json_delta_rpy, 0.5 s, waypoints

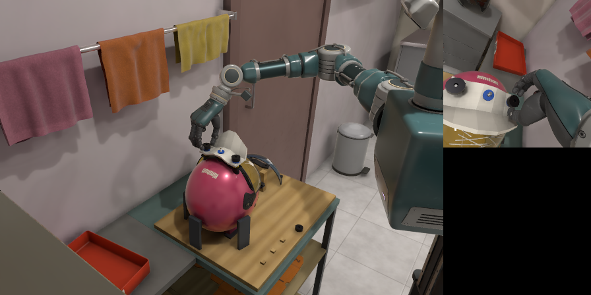R 544 -323 1087, 0 0 -100, 67 74 0, 32, tips 15 24 124, 23 70 125, 7 71 125, -9 40 63, -22 39 58. Base. Camera 308 642 1639, 17 -85 -50, -98 -19 0

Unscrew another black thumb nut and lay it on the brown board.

{"arm": {"position": {"x": -0.8, "y": 1.8, "z": 0.1}, "rotation": {"roll": 0.1, "pitch": 0.3, "yaw": -43.2}, "thumb": {"thumb_x": 0.3, "thumb_y": 0.6, "thumb_z": 0.0}, "index": {"index_x": 0.4, "index_y": -0.3, "index_z": 0.0}, "middle": {"middle_x": 0.2, "middle_y": -0.8, "middle_z": -0.1}, "ring": {"ring_x": 0.0, "ring_y": -0.1, "ring_z": 2.4}, "little": {"little_x": 0.1, "little_y": 0.1, "little_z": 0.6}}, "base": {"forward": 0.0, "left": -0.1, "turn_left": 0.0}}
